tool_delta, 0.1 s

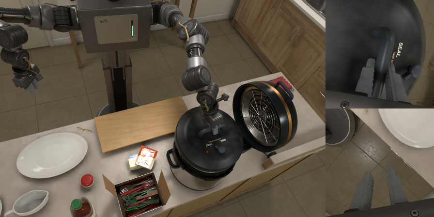R -512 894 677, 0 100 0, -23 0 -97, 22. L 306 861 490, 34 91 -22, 33 -34 -88, 18. Base. Camera 1245, 8 82 56, 100 -10 0

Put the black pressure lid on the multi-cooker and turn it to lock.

R498498500500500500500 L507504497499501499482 B500500500
